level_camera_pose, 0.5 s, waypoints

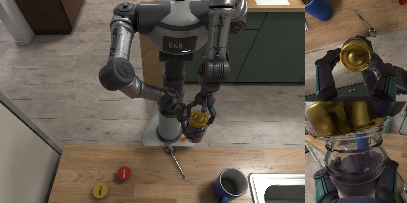R 139 632 313, 62 5 -78, -78 0 -62, 58, tips 0 -35 95, 8 34 96, -8 34 96. L 131 566 324, -11 95 -29, -94 0 35, 52, tips 0 33 96, 8 -31 97, -8 -31 97. Camera 1629, -2 82 57, 100 3 0
R535658328562505422422500438058t500500500i500500500m500500500 L533641331489595471406500535052t500500500i500500500m500500500

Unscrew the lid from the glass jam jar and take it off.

R528658327556505418418500443043t500538489i500470495m500470495 L539639329491595471404499529038t500462487i500532490m500534490
